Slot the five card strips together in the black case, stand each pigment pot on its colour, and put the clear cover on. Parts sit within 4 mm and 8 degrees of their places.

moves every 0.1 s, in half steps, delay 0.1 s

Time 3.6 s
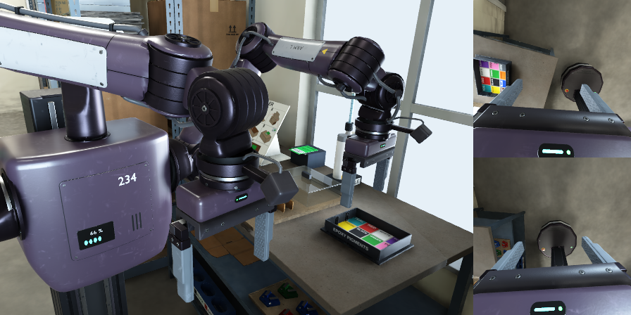C521 R494576345500600500423500436110e408504364 L562584416499600500423500436110e510515472

R497470500e506472499 L496470499e503470497
R496462502e506466499 L496460502e504464495
R496454502e504462501 L496452502e501458493
R497448500e506460502 L497448500e498456490
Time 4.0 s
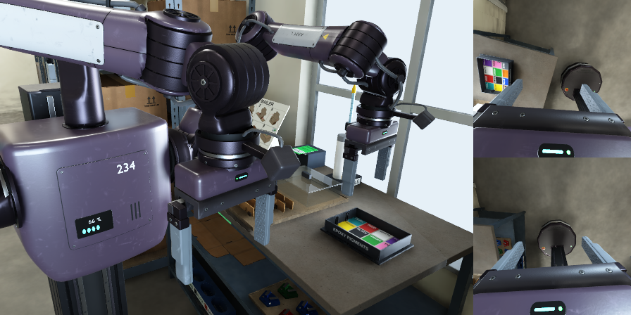C521 R494569345500600500423500436110e408498364 L562577416500600500423500436110e510508472

R497454500e507462501 L497454500e501458493
R497460500e506462499 L497460500e504460495
R497462500e506462499 L497460500e504462495
R497460500e506462499 L497458500e504462495
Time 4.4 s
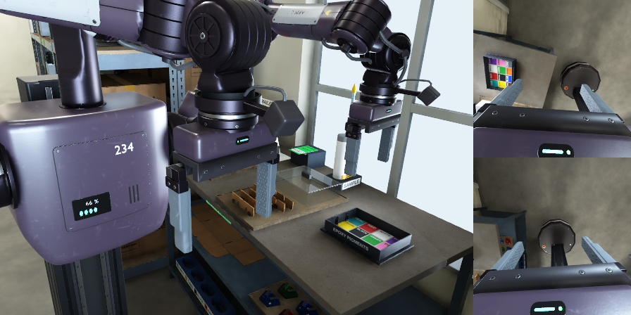C521 R494559345500600500423500436110e408489365 L562567416500600500423500436110e509499471

R496460502e504462498 L497460500e504462495
R494458501e504462498 L496460502e503460497
R496458499e506462499 L494458501e501460496
R497460500e506462499 L496458499e504460495
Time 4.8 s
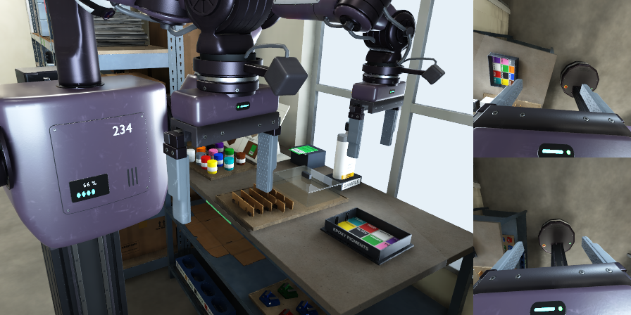C521 R494549345500600500423500436110e408480365 L562558416499600500423500436110e510490471

R497460500e506462499 L497458500e504460495
R497458500e506462499 L497458500e504460495
R497460500e507462498 L497460500e504462495
R496462502e505462497 L496462502e504462495
